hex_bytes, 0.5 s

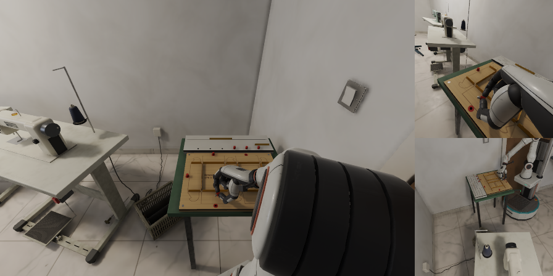R 49 625 451, -38 92 -9, -44 -10 89, 0, tips 25 53 154, 25 82 157, 9 64 91, -14 60 82, -31 59 74. Base. Head -23 36. Camera 1473, 0 59 81, 100 0 0

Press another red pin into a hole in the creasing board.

8078257C38047E381DFF4800800800800800800800800800800800800800800800800800800800800
